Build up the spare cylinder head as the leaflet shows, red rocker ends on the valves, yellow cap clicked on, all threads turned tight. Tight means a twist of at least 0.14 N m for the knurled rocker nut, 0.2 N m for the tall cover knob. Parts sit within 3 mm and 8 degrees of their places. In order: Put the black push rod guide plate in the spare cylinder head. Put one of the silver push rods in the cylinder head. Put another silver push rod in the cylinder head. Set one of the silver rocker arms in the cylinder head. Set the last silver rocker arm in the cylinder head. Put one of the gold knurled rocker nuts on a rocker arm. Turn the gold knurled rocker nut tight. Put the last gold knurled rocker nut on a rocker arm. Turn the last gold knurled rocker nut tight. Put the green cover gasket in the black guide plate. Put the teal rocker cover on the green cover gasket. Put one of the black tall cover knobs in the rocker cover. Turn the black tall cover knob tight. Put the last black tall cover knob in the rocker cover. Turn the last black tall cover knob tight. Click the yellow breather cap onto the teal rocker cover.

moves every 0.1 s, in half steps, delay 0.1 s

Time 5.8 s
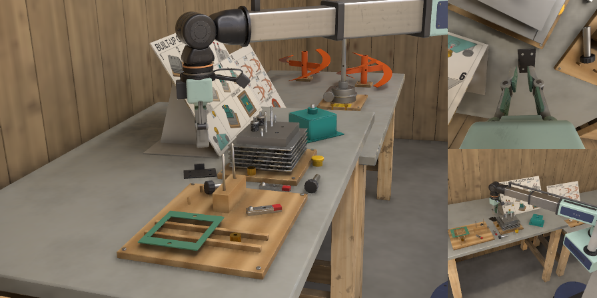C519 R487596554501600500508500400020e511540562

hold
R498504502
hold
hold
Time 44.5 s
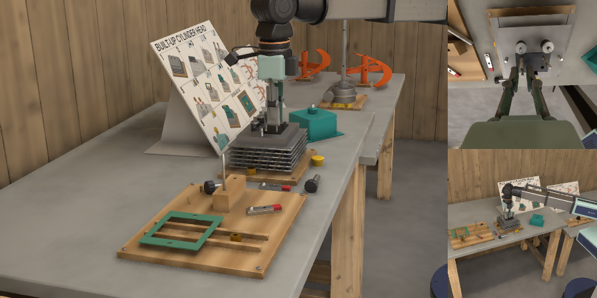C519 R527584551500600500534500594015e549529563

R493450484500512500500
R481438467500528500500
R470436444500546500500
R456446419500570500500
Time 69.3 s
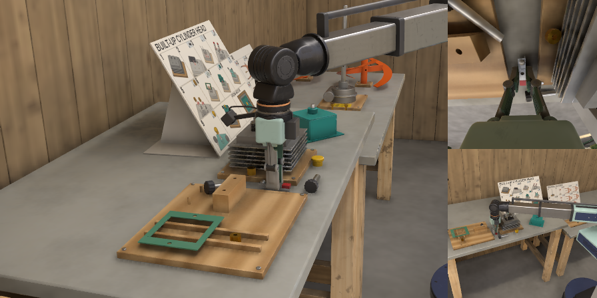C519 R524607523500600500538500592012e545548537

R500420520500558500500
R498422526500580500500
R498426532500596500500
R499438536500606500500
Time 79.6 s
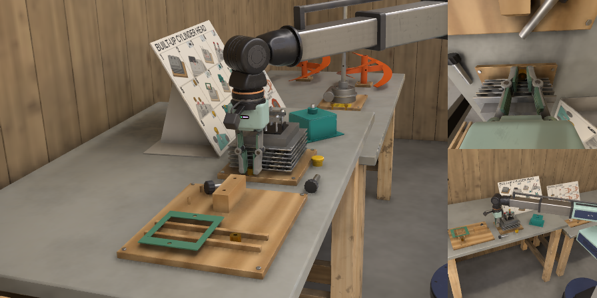C519 R513605537500600500406500534017e534547550

R494464494
R496444496500498500500
R498428498500494500500
R500418502500482500500
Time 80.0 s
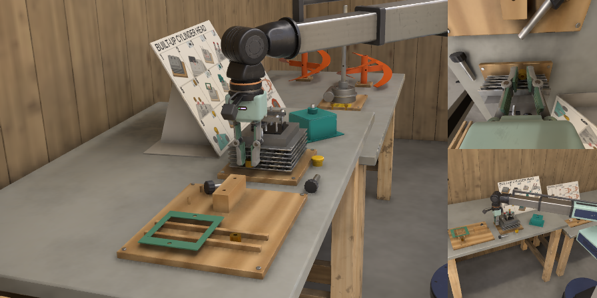C519 R512598536500600500405500533017e533541549

R503416508500466500500
R505422514500444500500
R507430517500422500500
R510442521500406500500
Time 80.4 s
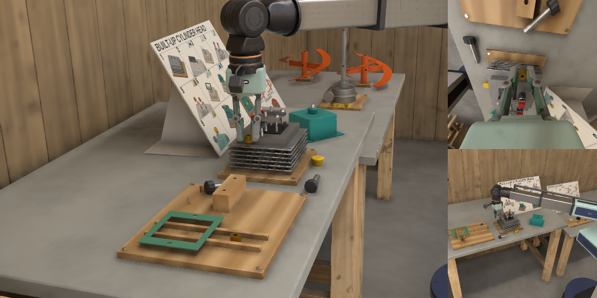C519 R513585538500600500400500508017e534530550

R512452525500394500500
R512462527500390500500
R512466527500386500500
R512470527500386500500
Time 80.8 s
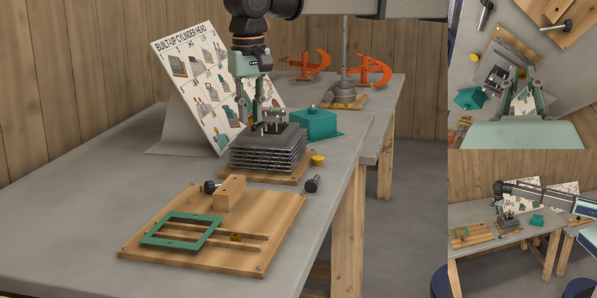C519 R515578542500600500412500452017e536524554

R512474527502386500500
R512476527502386500500
R512478525502386500500
R512480525500386500500
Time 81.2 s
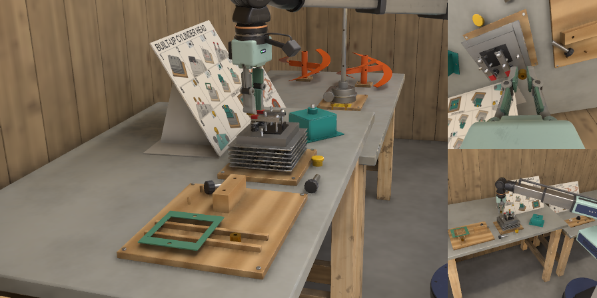C519 R516575545500600500449500414017e537521557

R512480527500386498500
R512482527500386498500
R512482527500386500500
R512484527500384500500
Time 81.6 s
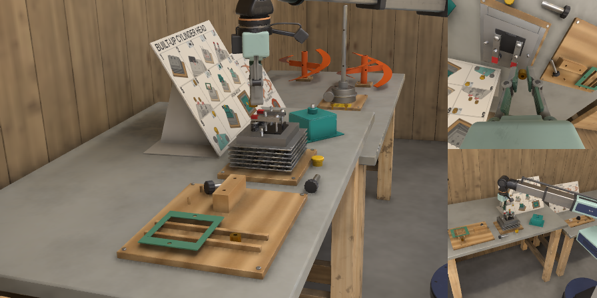C519 R518572549500600500508500400017e539518561

R512484527500384500500
R512484527500384500500
R512484525500386500500
R514484525500386500500
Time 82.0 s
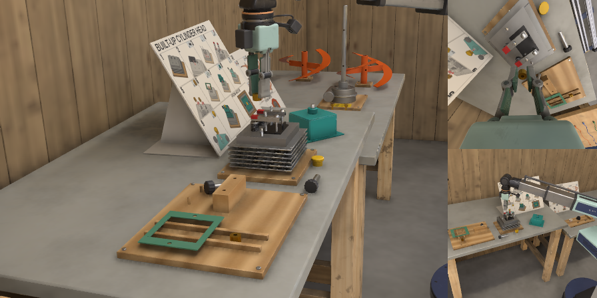C519 R520569554500600500570500429017e542516566

R514486525500386500500
R512488527500386500500
R512490527500386500500
R512492527500384500500
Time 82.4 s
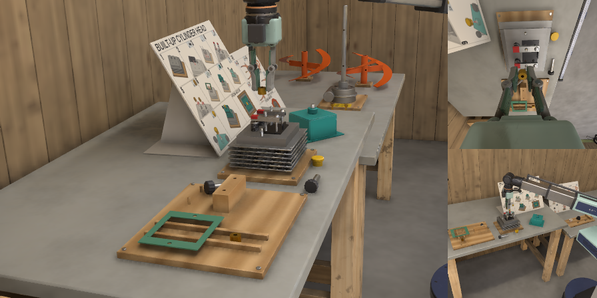C519 R522567558500600500598500482017e544514570

R512496527500386500500
R512504525500390500500
R510512523500400500500
R509522517500418500500
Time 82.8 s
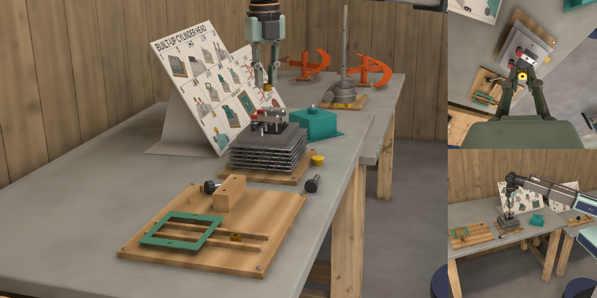C519 R524567562500600500592500540017e546514573

R507528514500438500500
R505528508500462500500
R502524506500480500500
hold
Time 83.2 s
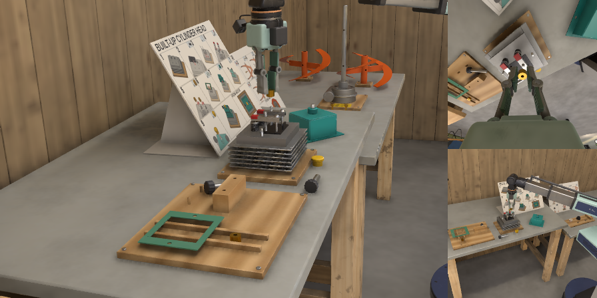C519 R525571564500600500577500563017e547518575

R500508500500496500500
R500502500
hold
R500500500
hold
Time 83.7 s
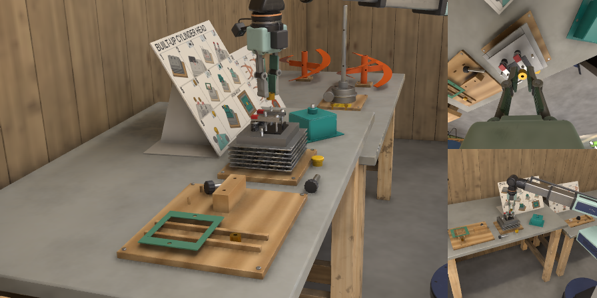C519 R525572564500600500576500565017e547519575

hold
R500504500
R500510500
R500516500
R500522500
R500524500
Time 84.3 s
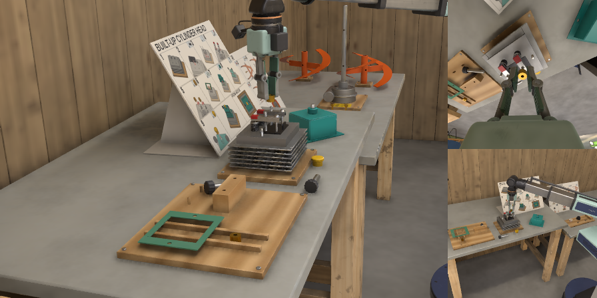C519 R525574564500600500576500565017e547520575

R500524500
R500520500
hold
R500508500
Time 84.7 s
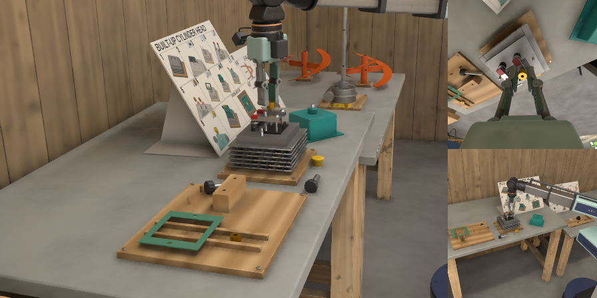C519 R525578564500600500576500565017e547523575

hold
hold
R500502500500516500500
R502502502500538500500
R504502502500574500500
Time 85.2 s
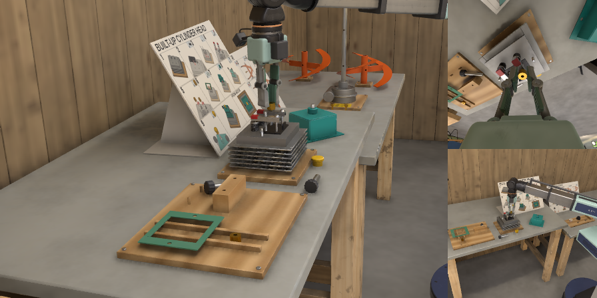C519 R525578564500600500580500560017e547523575

R506502504500608500500
R508502501502632500500
R508502501502644500500
R508502499500648500500
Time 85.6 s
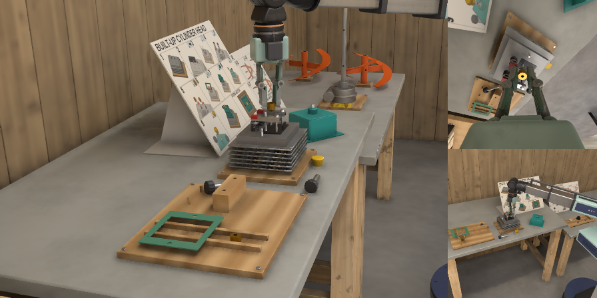C519 R526578564500600500600500502017e548523575

R508502497500648500500
R508502495500650500500
R508502493500650500500
R506502494500650500500
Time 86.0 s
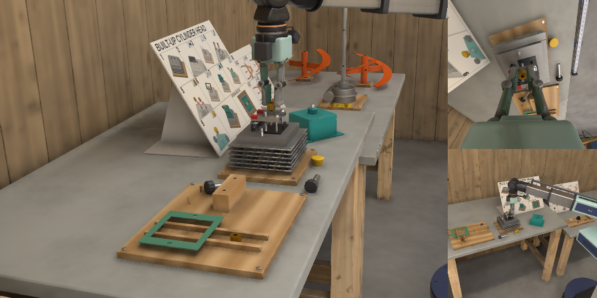C519 R527578564500600500578500437017e549523575

R503502492500650500500
R501502492500650500500
R499502492500648500500
R497502492500648500500
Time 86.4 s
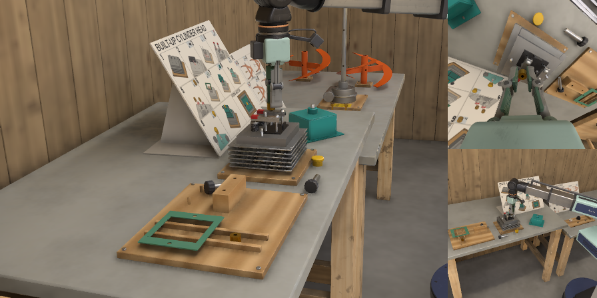C519 R528578563500600500499500400017e550523574

R497502492500648500500
R495502492500650500500
R494502494500650500500
R492502495500650500500
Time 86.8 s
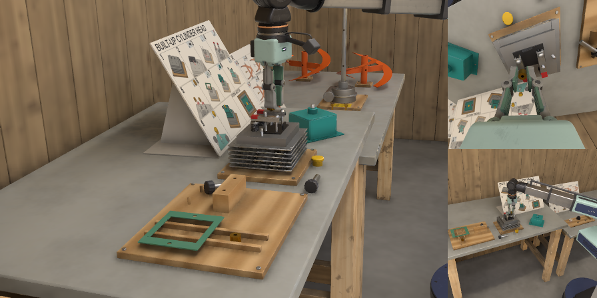C519 R527578561500600500427500431017e549523573

R492502497500650500500
R490502499500650500500
R490502501500648500500
R490502503500648500500
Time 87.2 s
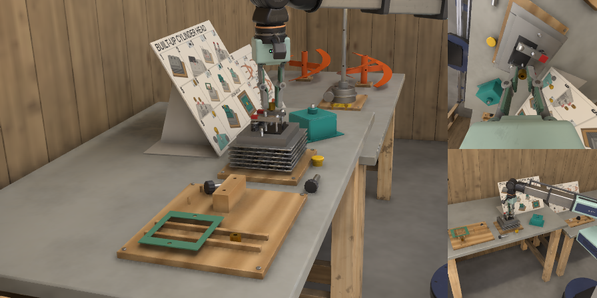C519 R526578561500600500400500505017e548523572

R492502503500646500500
R492502505500628500500
R494502504500602500510
R496502502500566500508
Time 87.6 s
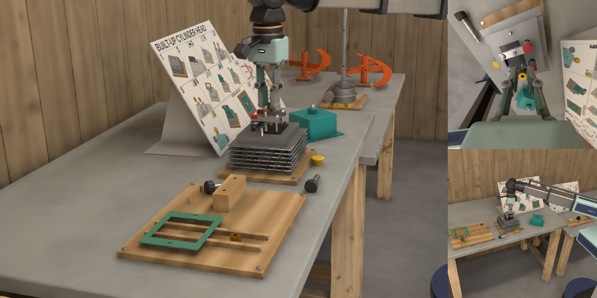C519 R525578561500600500427500569017e547523573

R498502502
hold
R502500500500502500500
R506500504500484500500
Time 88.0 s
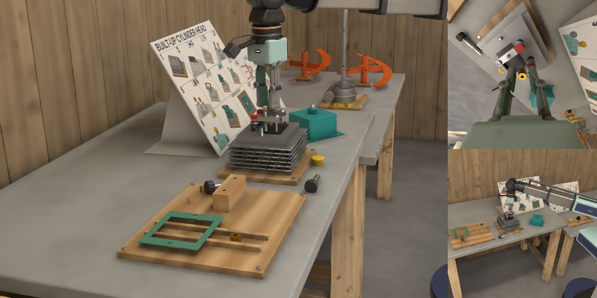C519 R525578562500600500438500579025e547524573

R511500507500462500500
R511500507500424500500
R506500506500390500500
R502500504500364500500
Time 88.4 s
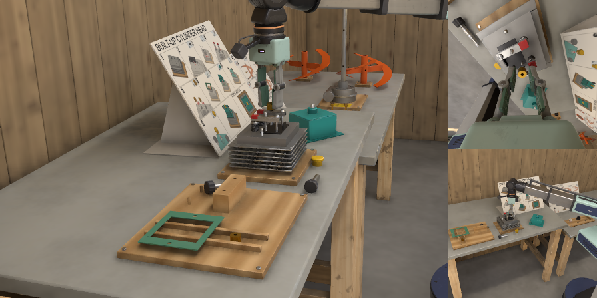C519 R526578563500600500417500555025e548524574

R500500502500352500500
R500500500500348500500
R500500500500346500500
R500500500500346500500
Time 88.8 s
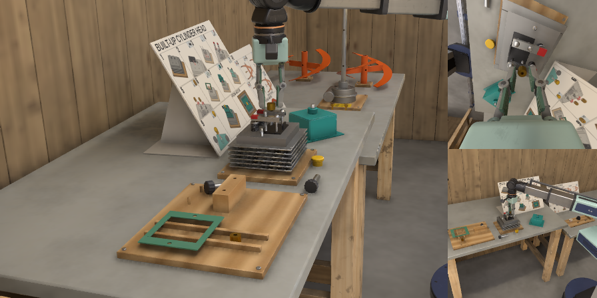C519 R526578563500600500402500478025e548524574

R500500500500346500500
R500500500500344500500
R500500500500344500500
R500500500500344500500
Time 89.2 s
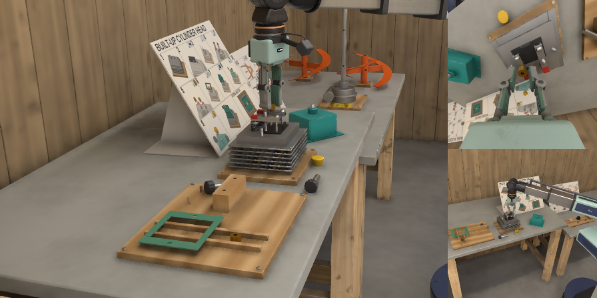C519 R526578563500600500450500413025e548524574

R500500500500346500500
R500500500500346500500
R500500500500346500500
R500500500500344500500
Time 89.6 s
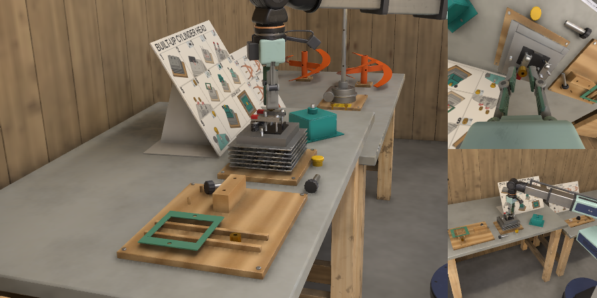C519 R526578563500600500530500405025e548524574

R500500500500344500500
R500500500500344500500
R500500500500344500500
R500500500500344500500
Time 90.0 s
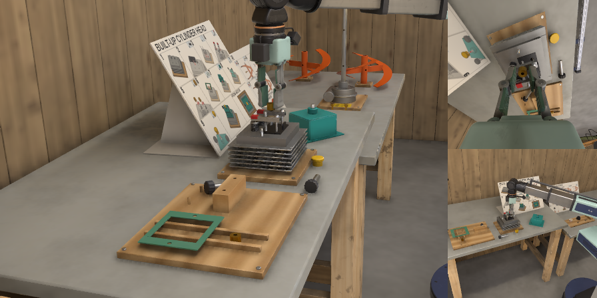C519 R526578563500600500591500459025e548524574

R500500500500346500500
R500500500500346500500
R500502500500346500500
R500502500500344500500
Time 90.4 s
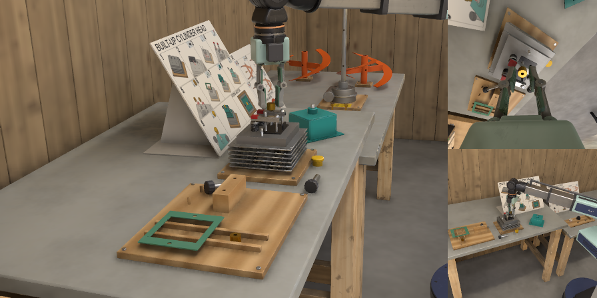C519 R526578563500600500592500540025e548524574

R500500500500344500500
R500500500500344500500
R500500500500348500500
R500500500500368500500
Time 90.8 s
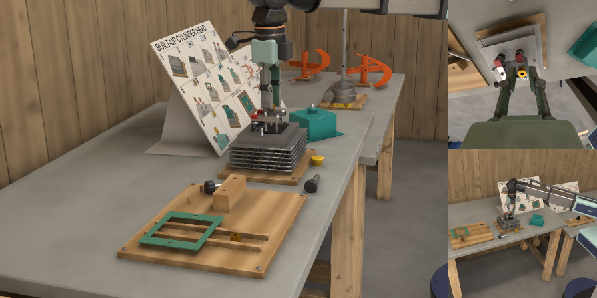C519 R526578563500600500542500591025e548524574

R500500500500394500475
R500500500500432500500
hold
hold
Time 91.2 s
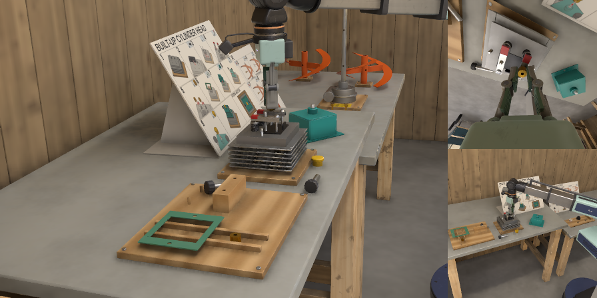C519 R526578563500600500487500599017e548524574

hold
hold
hold
R500500500500516500500
R500500500500538500500
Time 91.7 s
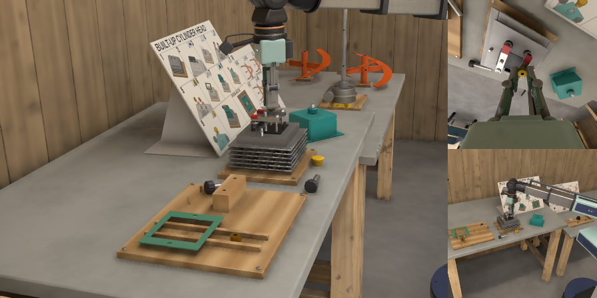C519 R526578563500600500485500599016e548524574

R500500500500576500500
R500500500500610500500
R500500500500636500500
R500500500500648500500
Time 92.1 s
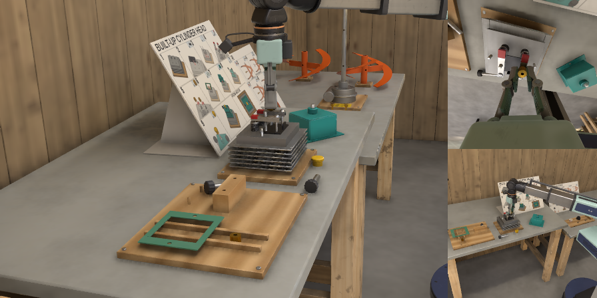C519 R526578563500600500526500597016e548524574

R500500500500652500500
R500500500500654500500
R500500500500654500500
R500500500502656500500
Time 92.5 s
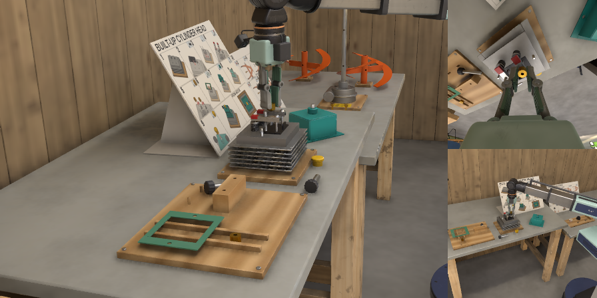C519 R526578563500600500588500548016e548524574

R500500500502656500500
R500500500500656500500
R500500500500654500500
R500500500500654500500
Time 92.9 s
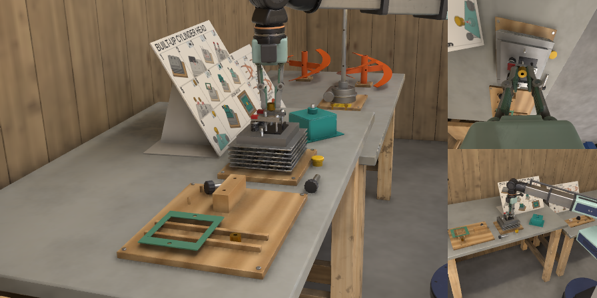C519 R526578563500600500594500467016e548524574

R500500500500656500500
R500500500500656500500
R500498500500656500500
R500498500500656500500
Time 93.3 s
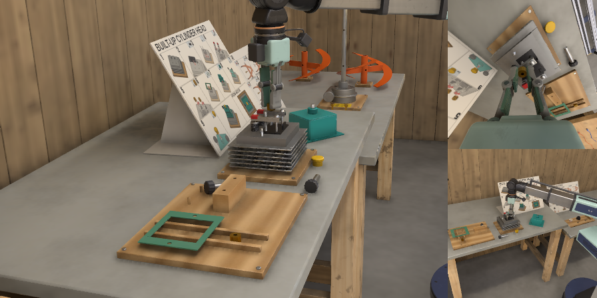C519 R526578563500600500539500408016e548524574

R500498500500656500500
R500498500500654500500
R500498500500654500500
R500498500500654500500
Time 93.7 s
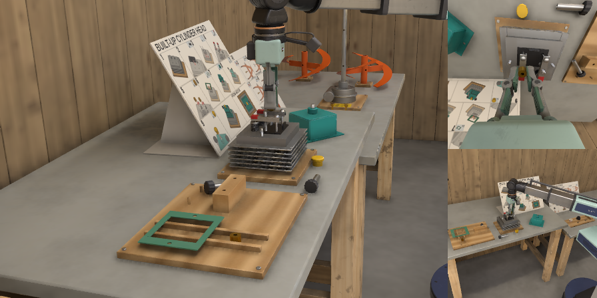C519 R526578563500600500458500409016e548524574

R500498500500656500500
R500498500500656500500
R500498500500656500500
R500498502500656500500
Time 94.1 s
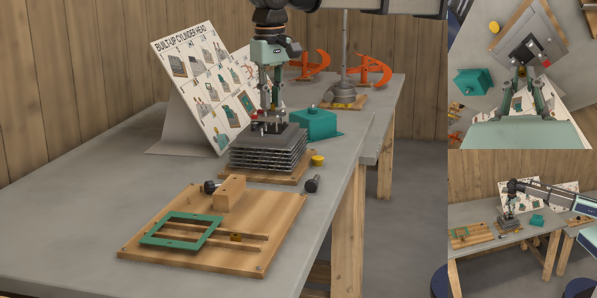C519 R526578563500600500408500460016e548524574

R500498502500656500500
R500498502500652500500
R500498500500632500500
R500498500500606500510
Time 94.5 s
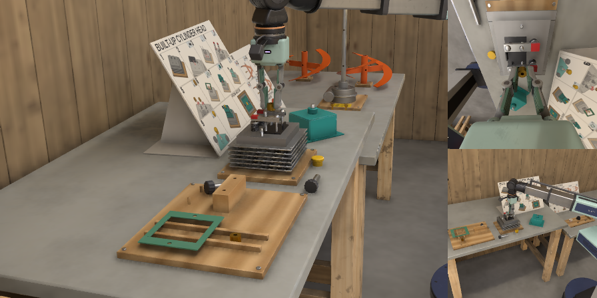C519 R526578563500600500413500550016e548524574

R500498500500568500509
hold
hold
R500500500500502500500
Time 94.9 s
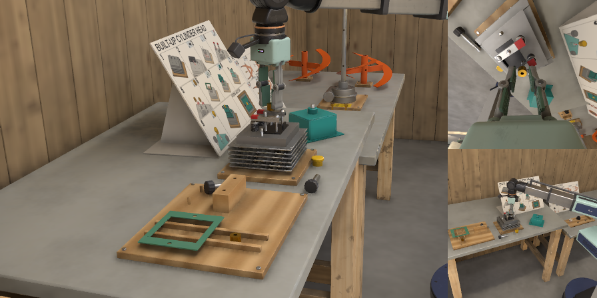C519 R526578563500600500438500578025e548524574

R500502500500486500500
R500502500500464500500
R500502500500426500500
R500500500500390500500
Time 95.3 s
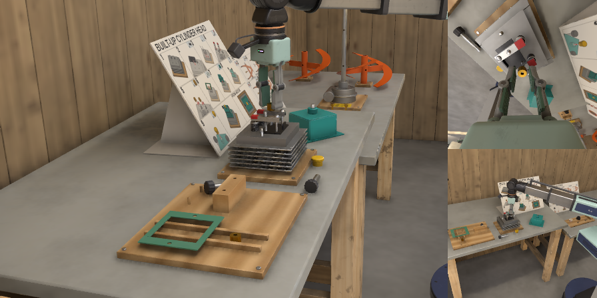C519 R526578563500600500430500572025e548524574

R500500500500364500500
R500500500500352500500
R500500500500346500500
R500500500500346500500
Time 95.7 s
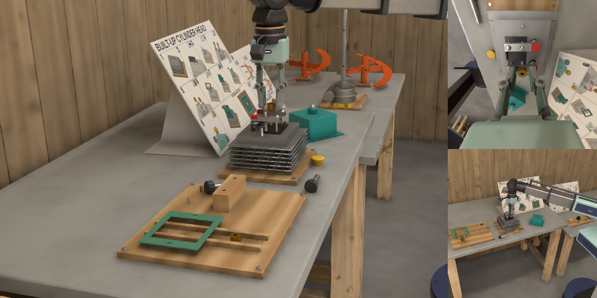C519 R526578563500600500400500510025e548524574

R500500500500344500500
R500500500500346500500
R500500500500344500500
R500500500502344500500
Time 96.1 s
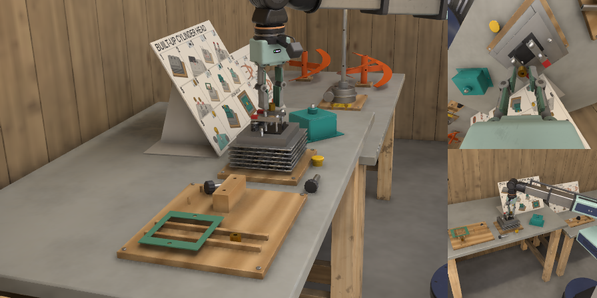C519 R526578563500600500426500433025e548524574

R500500500502344500500
R500500500500346500500
R500500500500346500500
R500500500500346500500
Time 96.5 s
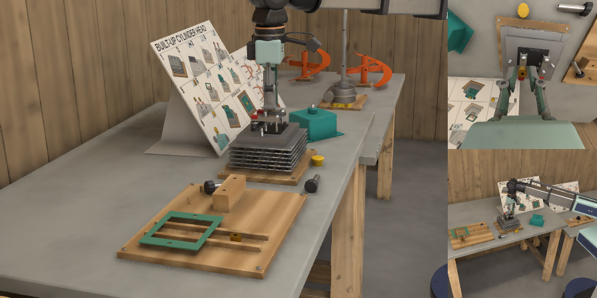C519 R526578563500600500500500400025e548524574

R500500500500344500500
R500500500500344500500
R500500500500344500500
R500500500500344500500
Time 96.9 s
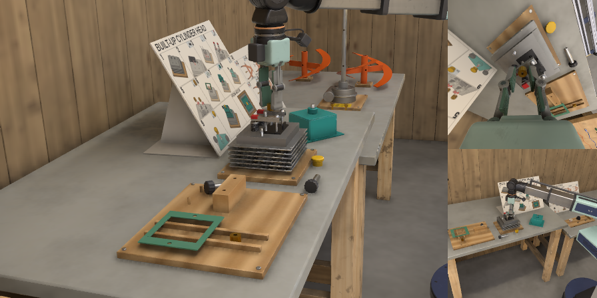C519 R526578563500600500574500433025e548524574

R500500500500346500500
R500500500500346500500
R500500500500346500500
R500500500500344500500
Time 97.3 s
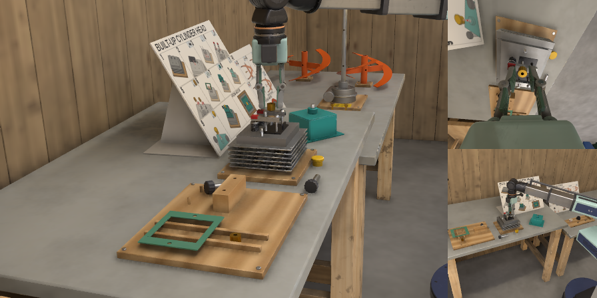C519 R526578563500600500600500509025e548524574

R500500500500344500500
R500500500500344500500
R500500500500344500500
R500500500500348500500
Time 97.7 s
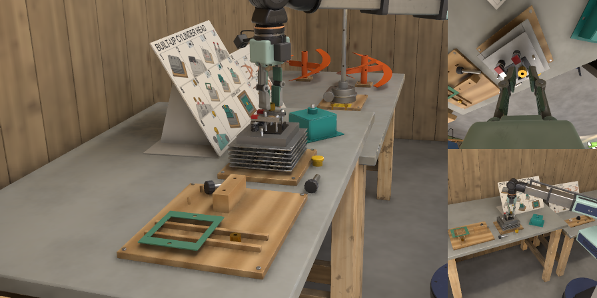C519 R526578563500600500560500580025e548524574

R500500500500368500500
R500500500500394500500
R500500500500432500500
hold
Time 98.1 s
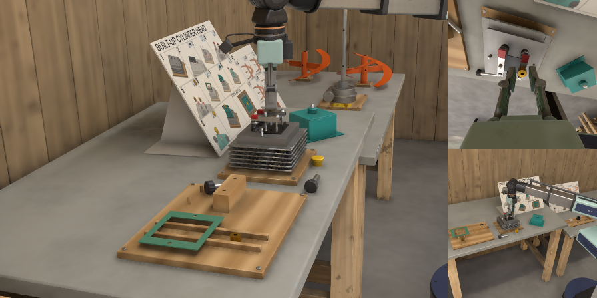C519 R526578563500600500495500600025e548524574

hold
R500500500500496500475
hold
hold
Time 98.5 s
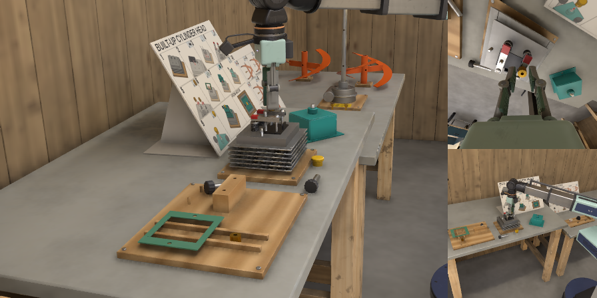C519 R526578563500600500485500599025e548524574

hold
hold
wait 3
R500500500500516500500
R500500500500536500500
